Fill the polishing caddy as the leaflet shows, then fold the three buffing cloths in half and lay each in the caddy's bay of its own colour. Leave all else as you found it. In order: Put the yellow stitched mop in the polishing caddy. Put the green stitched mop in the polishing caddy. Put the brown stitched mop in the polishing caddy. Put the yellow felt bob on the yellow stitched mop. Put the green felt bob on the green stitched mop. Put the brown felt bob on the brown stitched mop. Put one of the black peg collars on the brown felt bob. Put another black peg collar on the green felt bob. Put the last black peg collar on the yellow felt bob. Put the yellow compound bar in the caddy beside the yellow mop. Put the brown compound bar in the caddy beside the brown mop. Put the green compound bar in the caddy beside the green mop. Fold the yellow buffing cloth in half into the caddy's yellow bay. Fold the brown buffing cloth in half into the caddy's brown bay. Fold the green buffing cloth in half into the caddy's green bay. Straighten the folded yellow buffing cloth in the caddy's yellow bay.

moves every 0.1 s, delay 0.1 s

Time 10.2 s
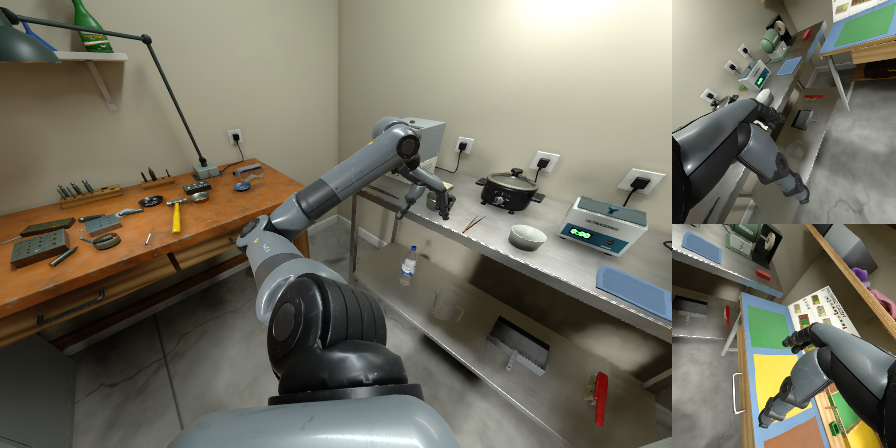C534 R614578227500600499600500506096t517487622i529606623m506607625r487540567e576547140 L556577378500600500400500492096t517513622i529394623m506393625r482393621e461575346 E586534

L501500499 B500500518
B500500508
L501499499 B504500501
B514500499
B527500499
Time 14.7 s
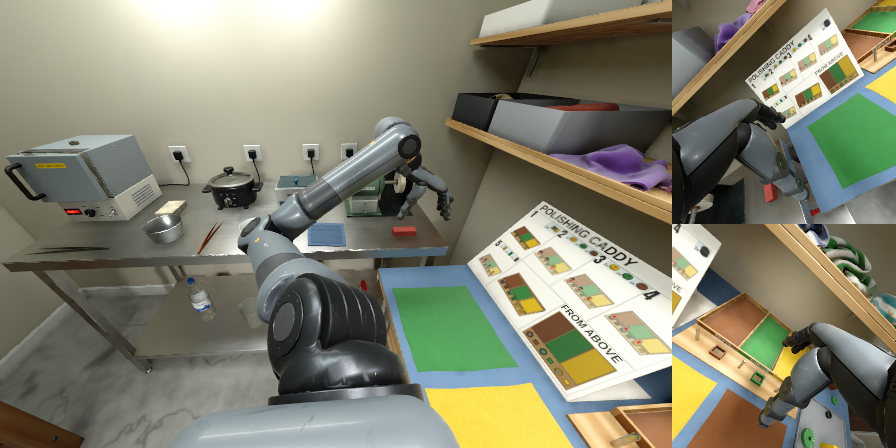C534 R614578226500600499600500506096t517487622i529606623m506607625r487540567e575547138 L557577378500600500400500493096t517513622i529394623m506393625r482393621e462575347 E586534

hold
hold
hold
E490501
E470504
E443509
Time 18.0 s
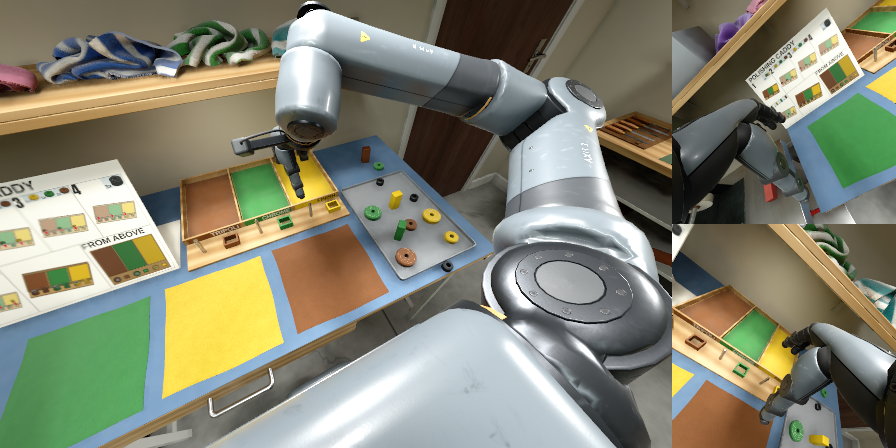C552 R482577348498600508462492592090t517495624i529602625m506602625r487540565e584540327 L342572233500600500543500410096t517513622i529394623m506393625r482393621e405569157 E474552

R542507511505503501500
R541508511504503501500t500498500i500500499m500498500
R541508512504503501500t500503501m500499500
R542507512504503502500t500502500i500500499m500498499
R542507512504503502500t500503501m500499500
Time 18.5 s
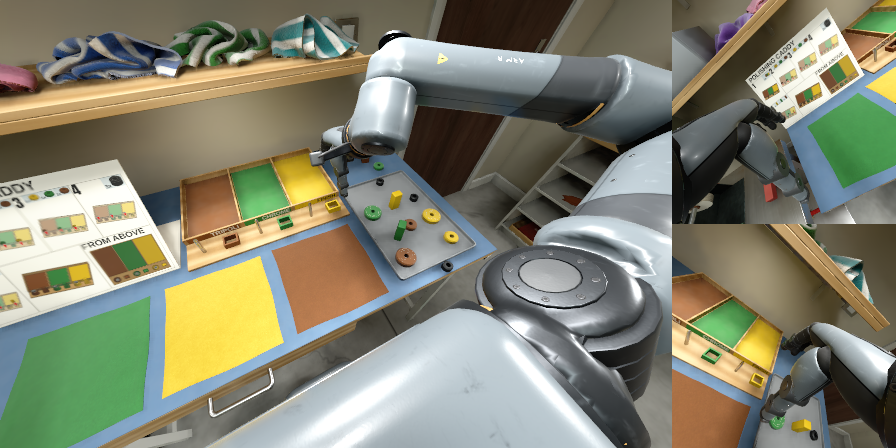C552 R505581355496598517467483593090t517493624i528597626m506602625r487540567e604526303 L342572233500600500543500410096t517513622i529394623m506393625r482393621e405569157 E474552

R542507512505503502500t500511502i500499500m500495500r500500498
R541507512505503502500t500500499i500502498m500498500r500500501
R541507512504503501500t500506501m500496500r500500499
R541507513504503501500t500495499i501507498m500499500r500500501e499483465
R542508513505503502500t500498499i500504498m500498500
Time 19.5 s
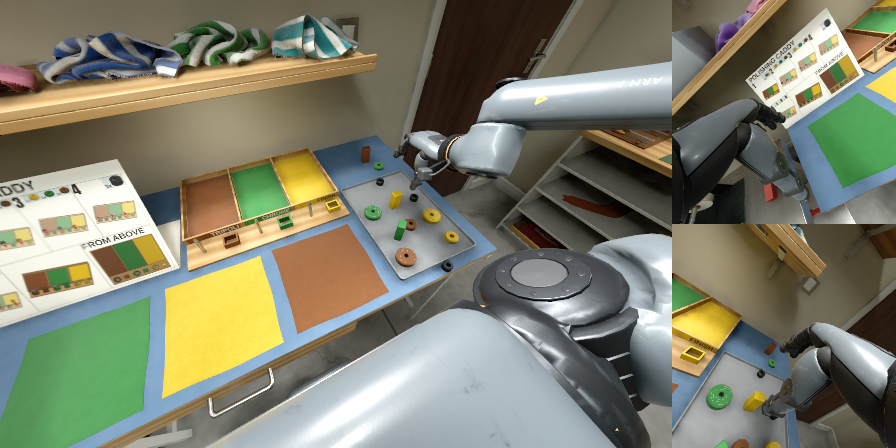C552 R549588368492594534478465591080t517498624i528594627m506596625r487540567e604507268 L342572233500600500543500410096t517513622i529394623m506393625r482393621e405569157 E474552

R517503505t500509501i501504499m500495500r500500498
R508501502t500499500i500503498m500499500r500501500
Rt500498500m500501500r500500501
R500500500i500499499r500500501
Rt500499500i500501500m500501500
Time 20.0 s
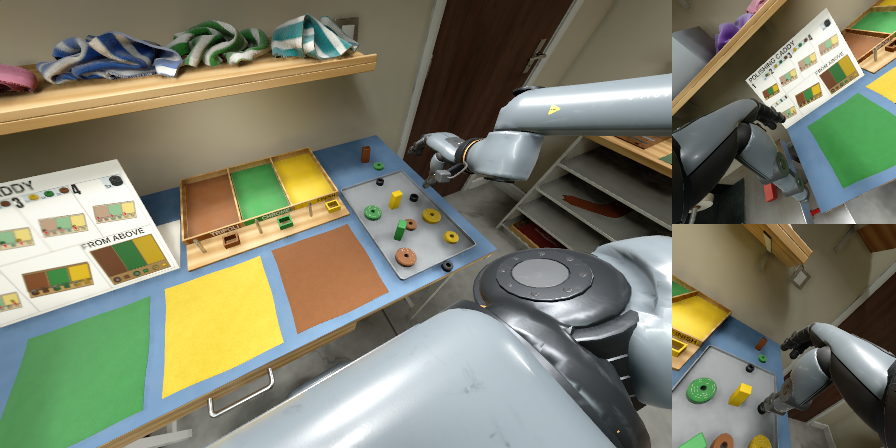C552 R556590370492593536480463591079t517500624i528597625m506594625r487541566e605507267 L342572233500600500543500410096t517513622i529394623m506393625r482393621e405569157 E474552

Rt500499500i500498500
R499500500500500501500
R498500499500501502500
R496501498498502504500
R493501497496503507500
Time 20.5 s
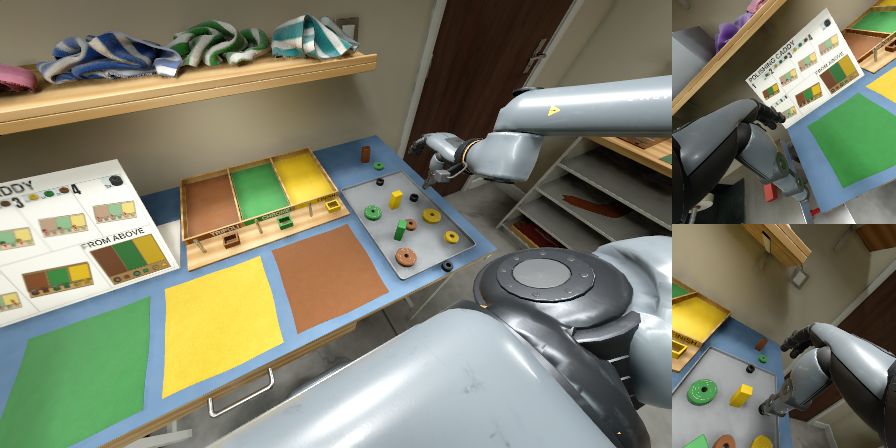C552 R555590369489593535483463591080t517498624i528595625m506595625r487540567e605508267 L342572233500600500543500410096t517513622i529394623m506393625r482393621e405569157 E474552

R491501496495504510500
R490501495494505512500
R488500494493506515500e503504500
R485499493492507517500e503505500
R483498493491508519500e501502501
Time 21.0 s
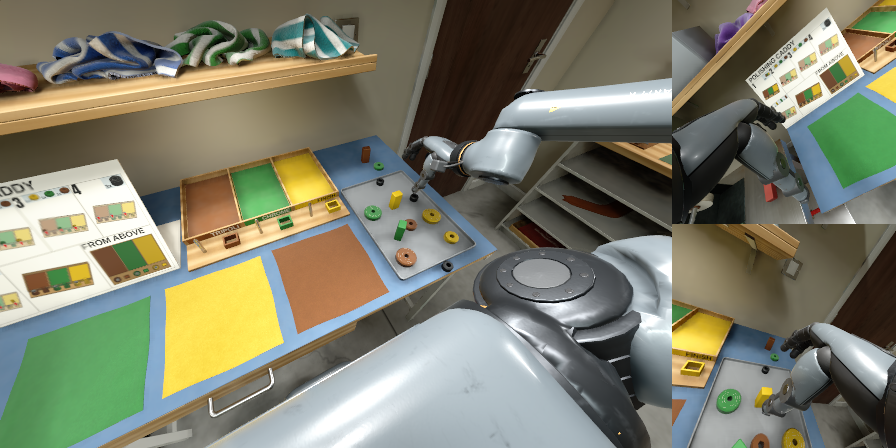C552 R548590366470592526501472596080t517498624i528595625m506595625r487540567e606509267 L342572233500600500543500410096t517513622i529394623m506393625r482393621e405569157 E474552

R482497494490510521500e501501502
R481495495489511523500
R481492496488512525500
R482489498487514527500
R482487500487515529500
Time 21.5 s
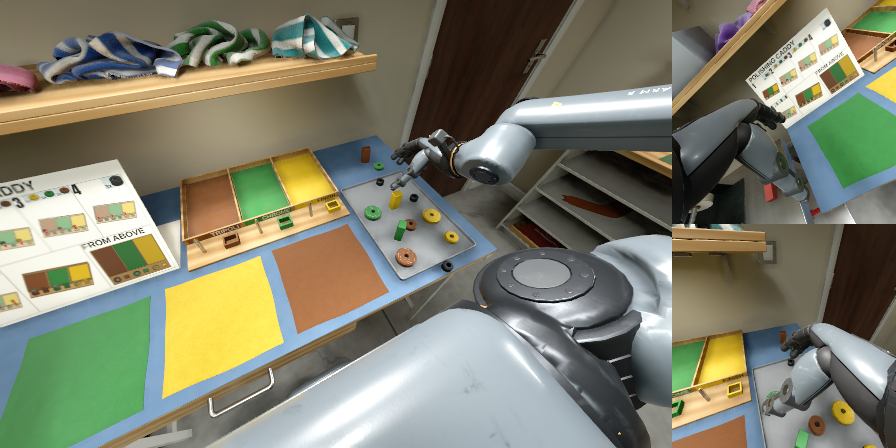C552 R536586363436575519529500596080t517498624i528595625m506595625r487540567e606509268 L342572233500600500543500410096t517513622i529394623m506393625r482393621e405569157 E474552

R483485503486517530500
R485482506485518532500
R489481509485519533500e502503503
R493480512484521534500e500501503
R498480515483522534500e500501503
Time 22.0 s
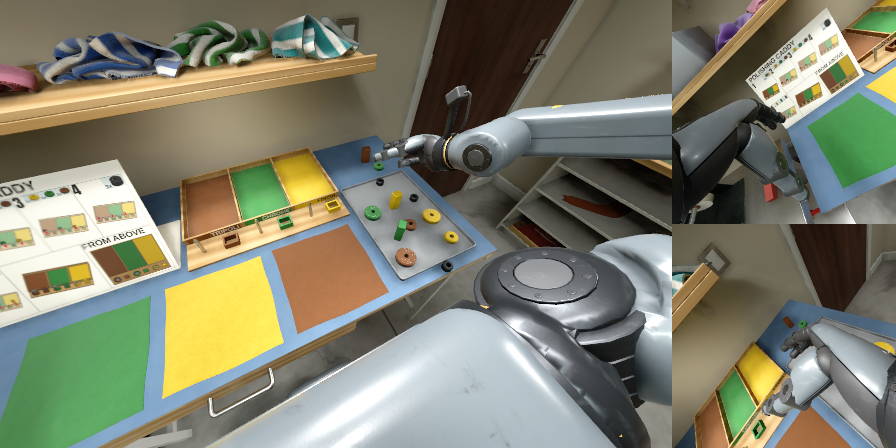C552 R528575368411533532546549574080t517498624i528595625m506595625r487540567e607510270 L342572233500600500543500410096t517513622i529394623m506393625r482393621e405569157 E474552

R503481518483523535500
R509483521483525536500
R515486523482526536500
R521490524481528536500
R526494524481529536500
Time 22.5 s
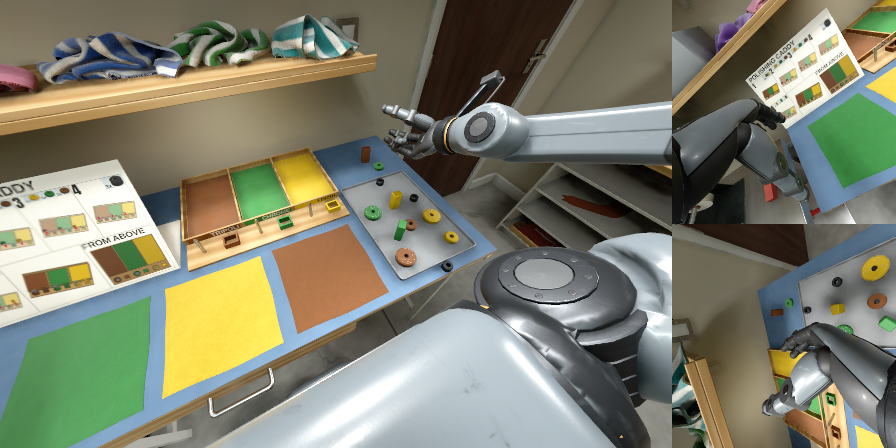C552 R535565380428493569522592532080t517498624i528595625m506595625r487540567e607512272 L342572233500600500543500410096t517513622i529394623m506393625r482393621e405569157 E474552

R530501522481530536500e502504502
R534507520480530535500e503505502
R538515516479531534500e501503503
R539519512480533534500e501502503
R539525508480533533500e501503503
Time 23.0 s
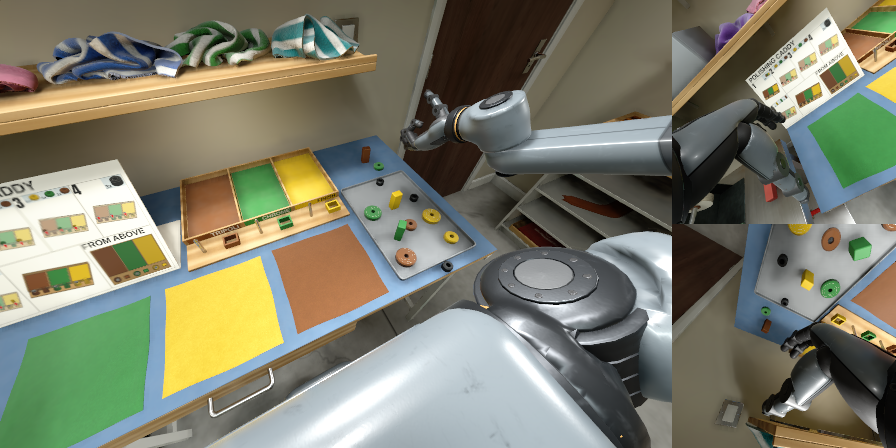C552 R556570391486495599464593499080t517498624i528595625m506595625r487540567e608513273 L342572233500600500543500410096t517513622i529394623m506393625r482393621e405569157 E474552

R537529503479533531500e501502503
R535533498479533530500
R532535492480532529500
R530534489481531527500e501502502
R525531488482530525500e502503502
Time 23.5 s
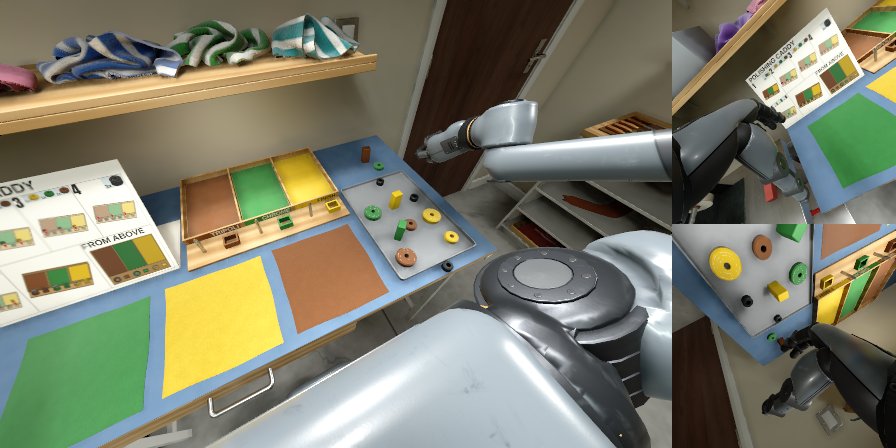C552 R577589389536538585420559507080t517498624i528595625m506595625r487540567e608514275 L342572233500600500543500410096t517513622i529394623m506393625r482393621e405569157 E474552

R520528486483529524500e501503503
R516526486484527523500e501502503
R512522487485525521500e501502503
R508518488486523520500
R504515488487521519500
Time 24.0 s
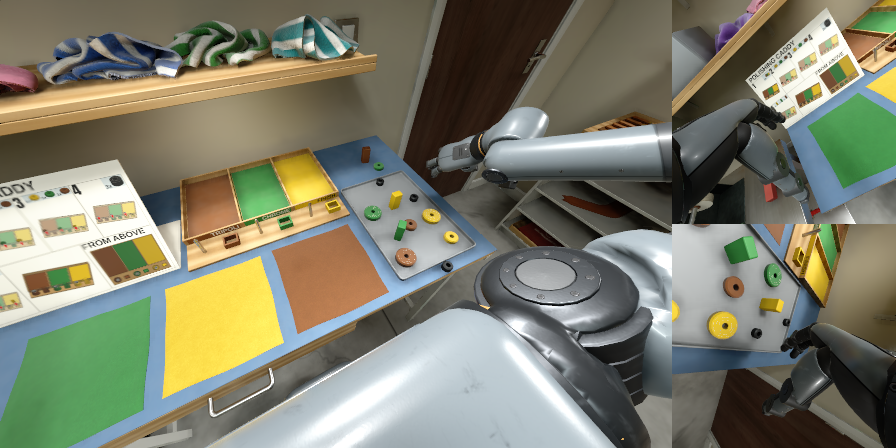C552 R585603381545576547412528537080t517498624i528595625m506595625r487540567e609516277 L342572233500600500543500410096t517513622i529394623m506393625r482393621e405569157 E474552

R502511490489519518500
R499509491490518517500
R497507492491516516500
R496505493491515516500
R494504494492513515500
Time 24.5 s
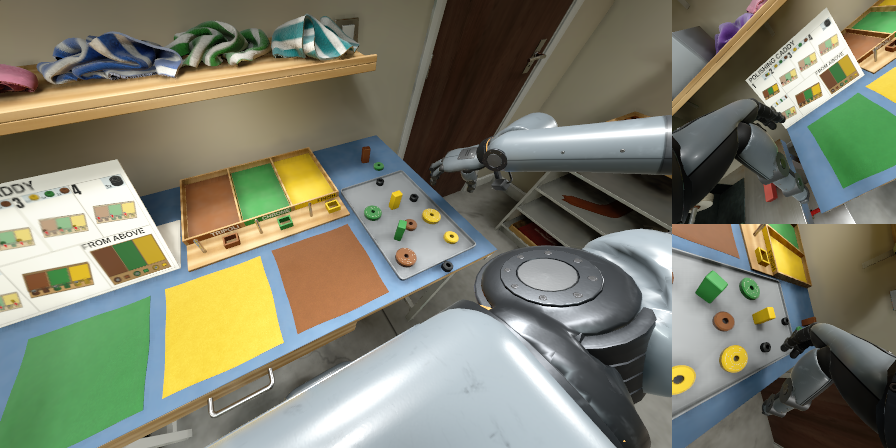C552 R584609375527594519422510562080t517498624i528595625m506595625r487540567e609517277 L342572233500600500543500410096t517513622i529394623m506393625r482393621e405569157 E474552

R493503495493512513500e499499503
R494502496494511511500
R494500497494509510500
R494500497495508510500
R494500498496506508500
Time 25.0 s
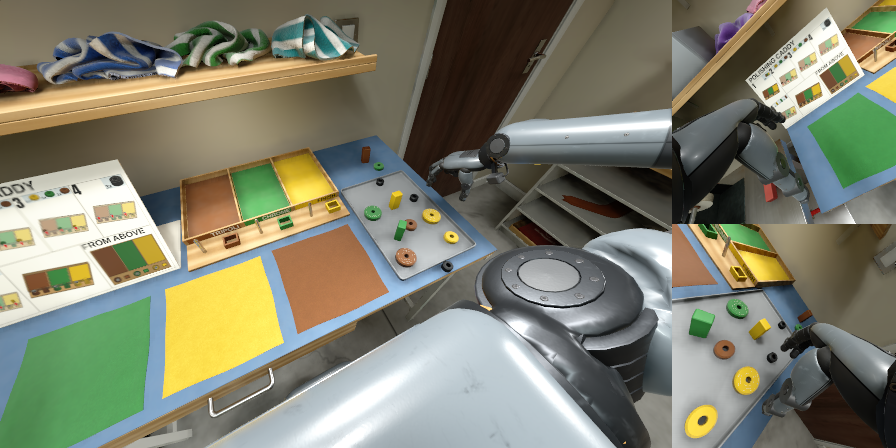C552 R580610372508600504434502575080t517498624i528595625m506595625r487540567e610517278 L342572233500600500543500410096t517513622i529394623m506393625r482393621e405569157 E474552

R495499498497505506500
R496499499497504505500
R497500499498503504500e498498502
hold
hold
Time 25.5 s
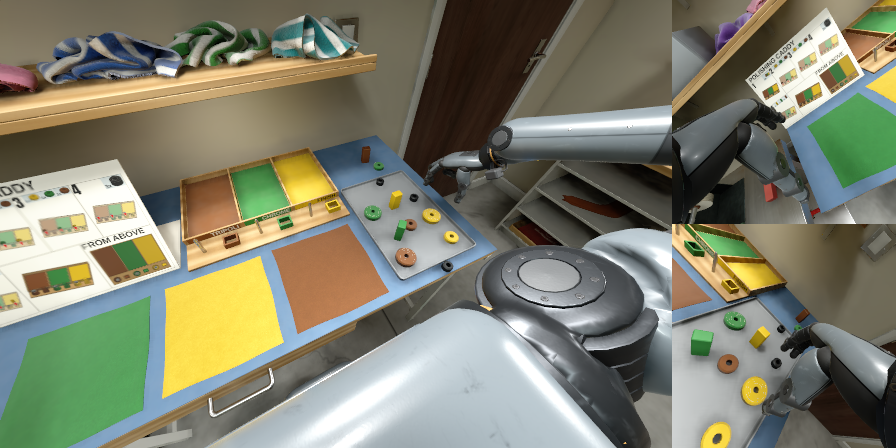C552 R577610371500600500439500579080t517498624i528595625m506595625r487540567e609517278 L342572233500600500543500410096t517513622i529394623m506393625r482393621e405569157 E474552

R500499500
hold
hold
R500504500
R500510500
R501517499
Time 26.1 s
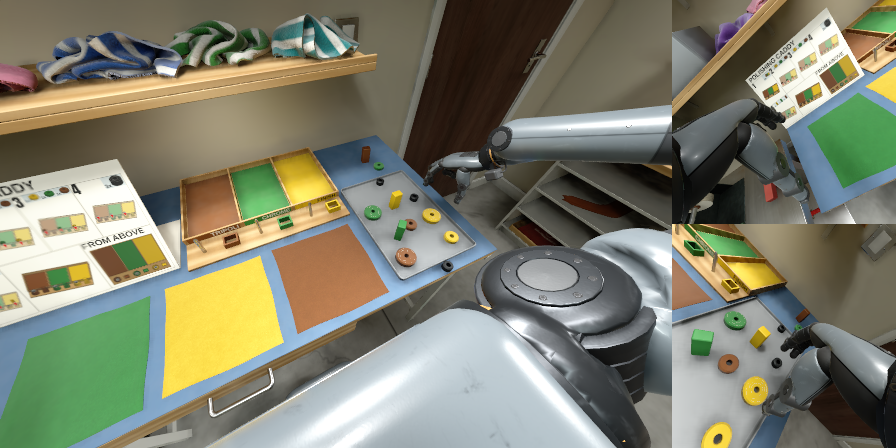C552 R577611371500600500439500579080t517498624i528595625m506595625r487540567e609517279 L342572233500600500543500410096t517513622i529394623m506393625r482393621e405569157 E474552

R502522499
R502526499
R501528498
R501530498
R501529499
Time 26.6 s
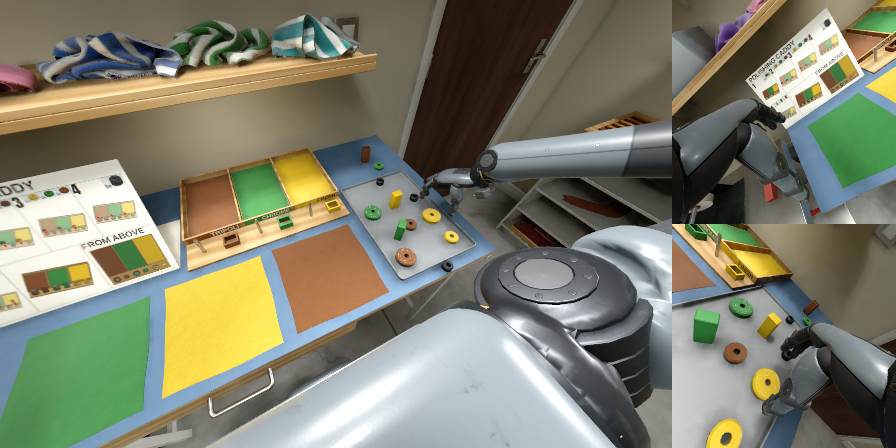C552 R578626370500600500439500579080t517498624i528595625m506595625r487540567e609521286 L342572233500600500543500410096t517513622i529394623m506393625r482393621e405569157 E474552

R501527499
R500524500
R500518500
R500512500
R501506500
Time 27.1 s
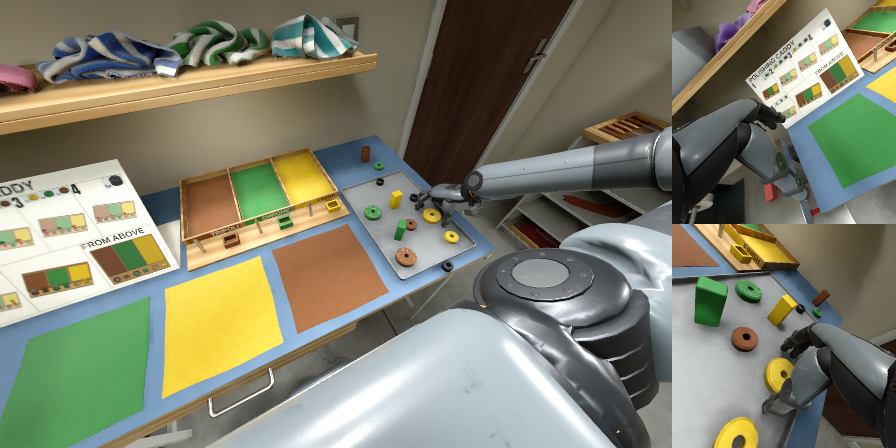C552 R578637370500600500439500579080t517498624i528595625m506595625r487540567e609525292 L342572233500600500543500410096t517513622i529394623m506393625r482393621e405569157 E474552

hold
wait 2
R500500500t500504500i500496500m500495500
hold
Rt500504500i500496500m500495500
Rt500504500i500496500m500495500
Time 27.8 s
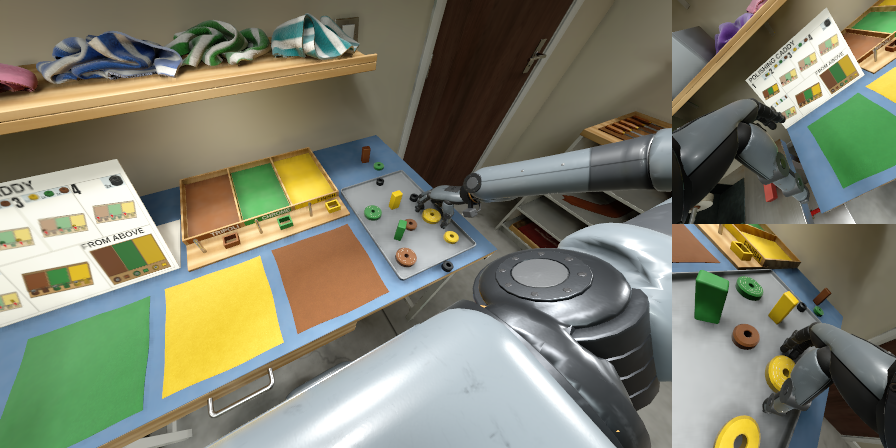C552 R578638370500600500439500579073t517502624i528592625m506591625r487540567e609526293 L342572233500600500543500410096t517513622i529394623m506393625r482393621e405569157 E474552

Rt500504500i500496500m500495500
Ri500496500m500495500
Rt500504500i500496500m500495500
Ri500496500m500495500
Rt500504500i500496500m500495500
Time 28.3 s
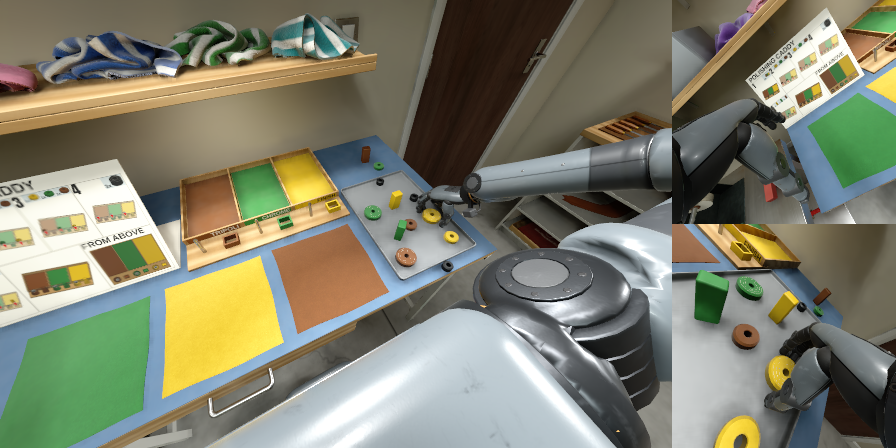C552 R578638370500600500439500579063t517506624i527586625m506584625r487540567e609526293 L342572233500600500543500410096t517513622i529394623m506393625r482393621e405569157 E474552

Rt500504500i500496500m500495500
Rt500504500i500496500m500495500
Rt500499500i500496500m500500499
Ri500495500
Ri500495500m500501500
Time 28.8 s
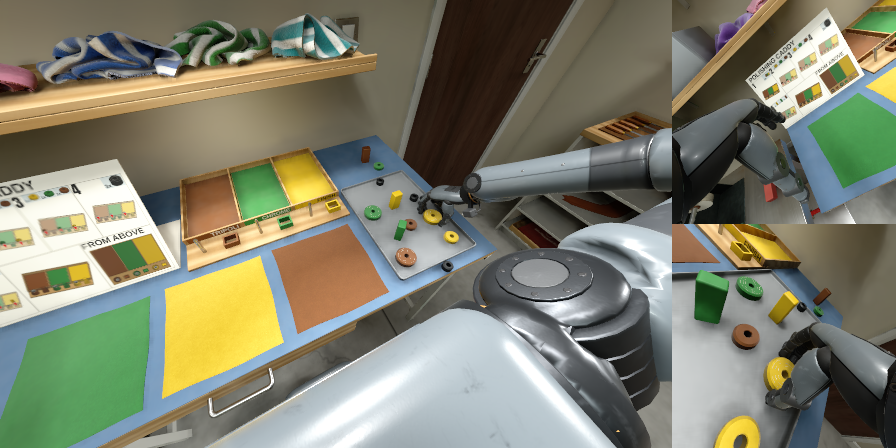C552 R578638370500600500439500579054t517509624i527580625m506579625r487540567e609526293 L342572233500600500543500410096t517513622i529394623m506393625r482393621e405569157 E474552

Ri499495500
Ri499494500
Rt500507500i500497500m500497500r500500499
Rt500515499i500495499m500494499r500500497
Rt501522498i499493498m500492498
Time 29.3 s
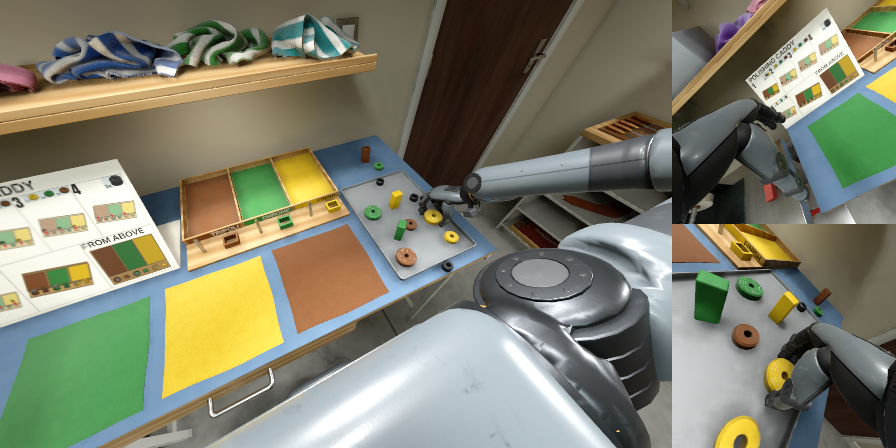C552 R578638370500600500439500579052t517509624i526575625m506579625r487540566e609526293 L342572233500600500543500410096t517513622i529394623m506393625r482393621e405569157 E474552

Rt501519498i499491498r500500497
Rt502520498i499488498m500490498r500500497
Rr500500497
Rr500500497
Rr500500497
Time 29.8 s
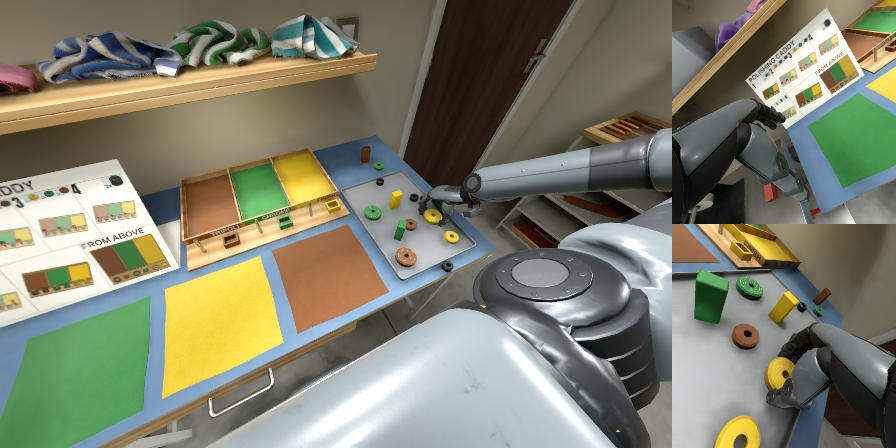C552 R578638370500600500439500579049t517511624i526575625m506578624r487540562e609526293 L342572233500600500543500410096t517513622i529394623m506393625r482393621e405569157 E474552

R500499500
R500494500r500501497
R500487500
R500477500500499500500
R500469500500498500500r500501499
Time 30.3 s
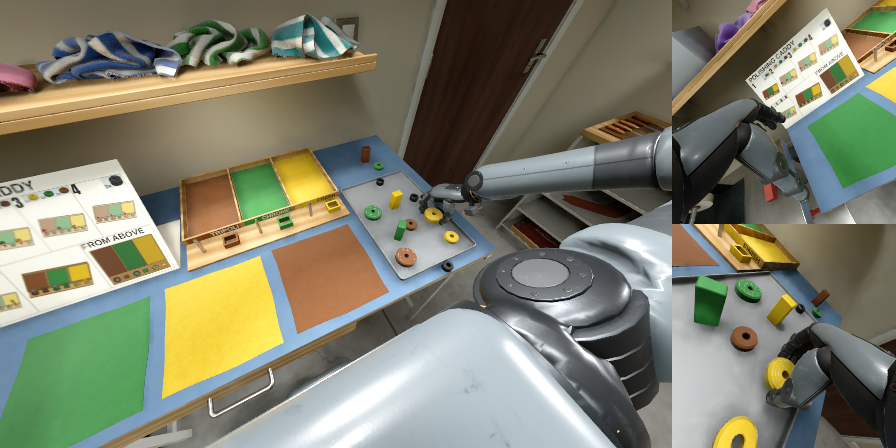C552 R578634370500600500439500579049t517511624i526575625m506578624r487541557e609523289 L342572233500600500543500410096t517513622i529394623m506393625r482393621e405569157 E474552

R498464500
R495464500499498500500
R487470500499496500500
R479479500500494500500
R469489500500492501500
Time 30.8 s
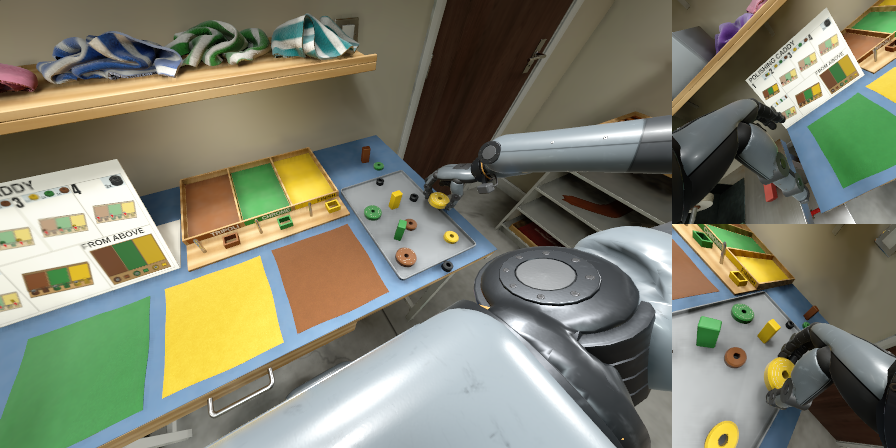C552 R574616370500600500435500576049t517511624i526575625m506578624r486542557e609519282 L342572233500600500543500410096t517513622i529394623m506393625r482393621e405569157 E474552

R462496501500491500500
R457499501500491500500
R458500501500491500500
R458500501500491501500
R458500501500491501500
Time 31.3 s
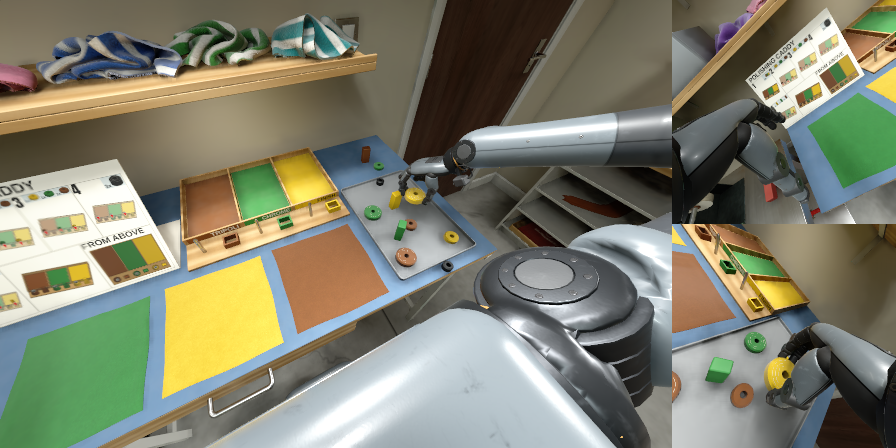C552 R553614371500600500423500564049t517511624i526575625m506578624r486542556e608522290 L342572233500600500543500410096t517513622i529394623m506393625r482393621e405569157 E474552

R457500500500491500500
R458500500500491500500
R458500501501490501500
R458499501501490500500
R458499500500491500500
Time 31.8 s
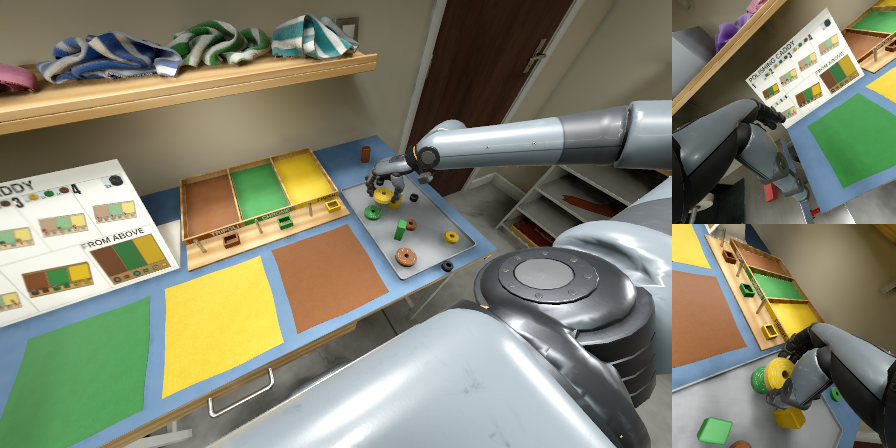C552 R530615372500600500413500549049t517511624i526575625m506578624r486542556e605530303 L342572233500600500543500410096t517513622i529394623m506393625r482393621e405569157 E474552

R458500500500491500500
R458500501500491501500e485515526
R458499501500491501500e481514527
R457499501501491500500
R458500500500491500500
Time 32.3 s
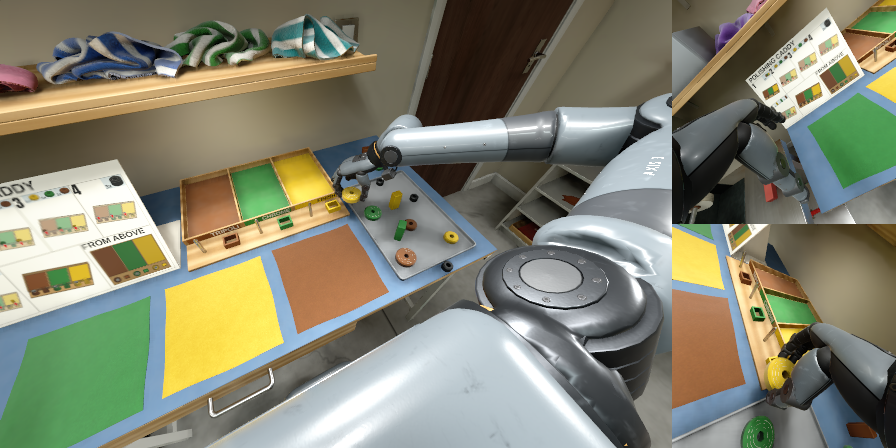C552 R507614372500600500406500533049t517511624i526575625m506578624r486542556e596539317 L342572233500600500543500410096t517513622i529394623m506393625r482393621e405569157 E474552

R458499500500491500500
R459500500500491500500
R462502501501492501500
R467504500501493501500
R476505500500495500500
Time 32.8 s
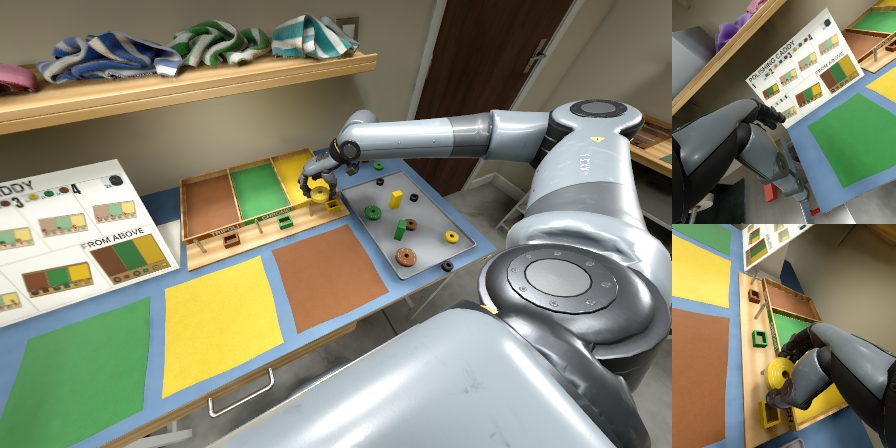C552 R486615372500600500402500519049t517511624i526575625m506578624r486542556e586546327 L342572233500600500543500410096t517513622i529394623m506393625r482393621e405569157 E474552

R484505500500497500500
R492503500
hold
hold
hold
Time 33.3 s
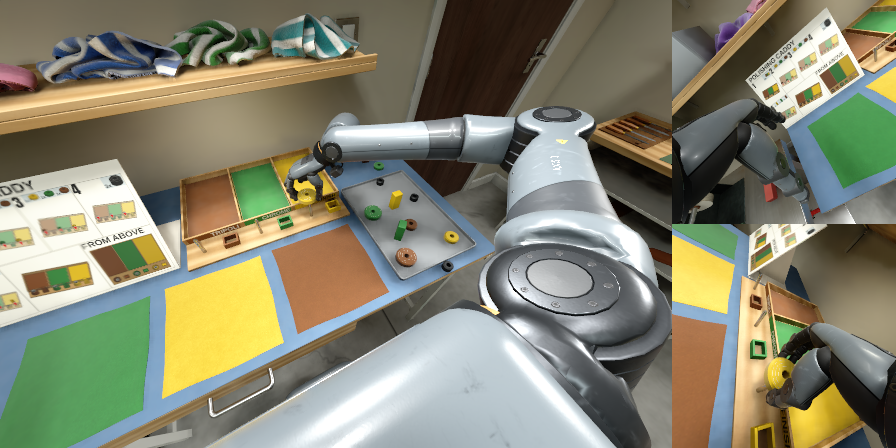C552 R479617373500600500401500513049t517511624i526575625m506578624r486542556e579549331 L342572233500600500543500410096t517513622i529394623m506393625r482393621e405569157 E474552

hold
hold
R502502499
R504503498
R504504499
R502504500
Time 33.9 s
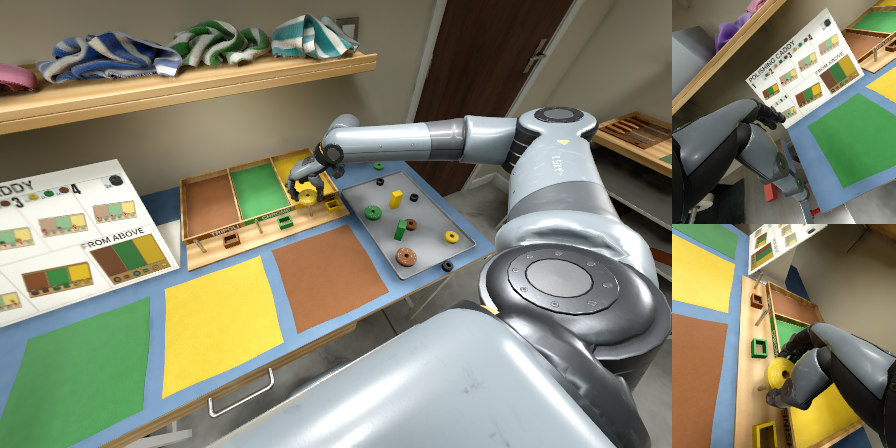C552 R480618372500600500401500513049t517511624i526575625m506578624r486542556e580549330 L342572233500600500543500410096t517513622i529394623m506393625r482393621e405569157 E474552

R501505500
R500506500
R500506500
R500506500e500499500
R500505500
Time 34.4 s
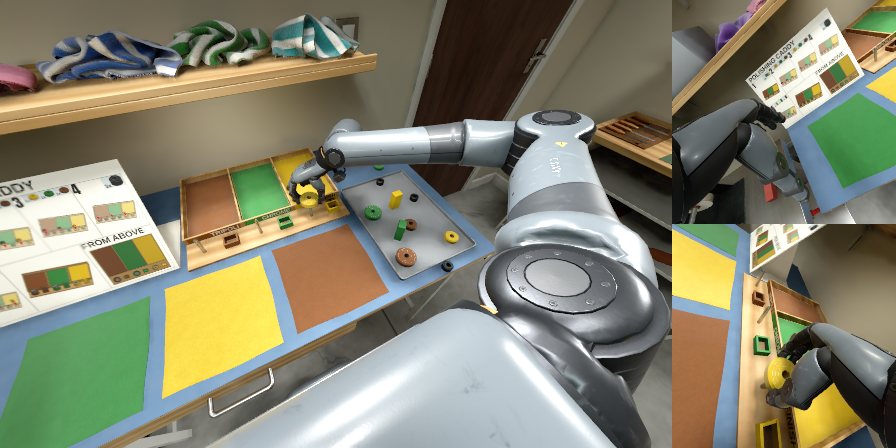C552 R480621372500600500401500513049t517511624i526575625m506578624r486542556e580550330 L342572233500600500543500410096t517513622i529394623m506393625r482393621e405569157 E474552

R500505500
R500506500
R500505500
R500505500
R500505500
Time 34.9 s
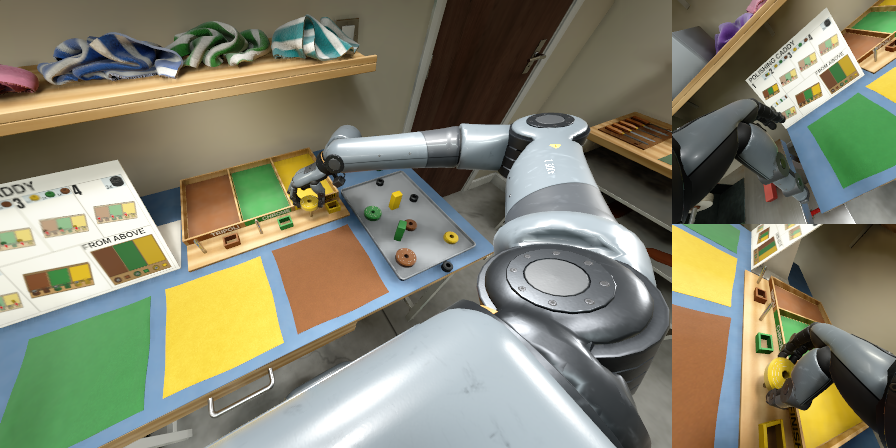C552 R480624372500600500401500513049t517511624i526575625m506578624r486542556e580551331 L342573233500600500543500410096t517513622i529394623m506393625r482393621e406570157 E474552

R500505500
R500505500
R500506500t503520497r500501500
R500506500
R500505499
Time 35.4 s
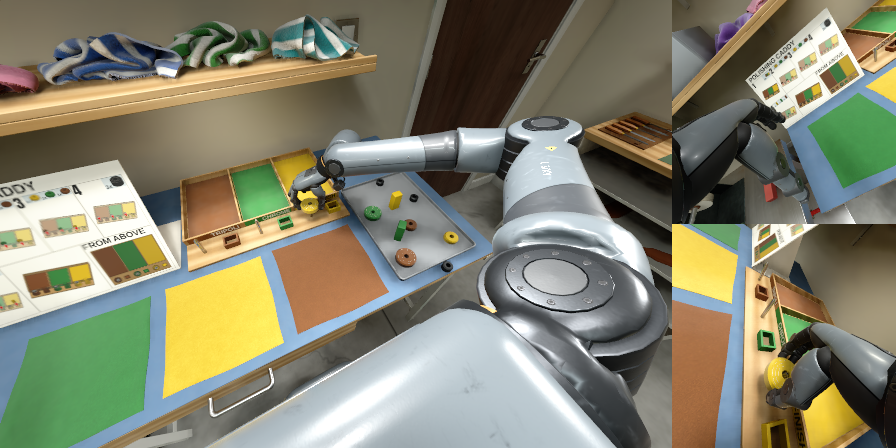C552 R480627372500600500401500513049t518511624i526575625m506578624r486543556e579553331 L342572233500600500543500410096t517513622i529394623m506393625r482393621e406570157 E474552

R501505499
R501505500
R500506500
R500506500
R500505500
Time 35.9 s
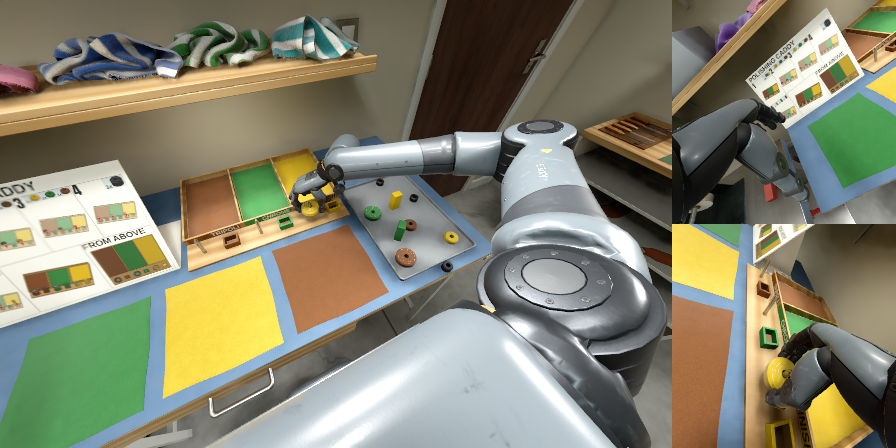C552 R480630372500600500401500513049t518511624i526575625m506578624r486543556e579554331 L342572233500600500543500410096t517513622i529394623m506393625r482393621e406570157 E474552

R500505500
R500505500
R500505500t500520497
R500506500
R500506500
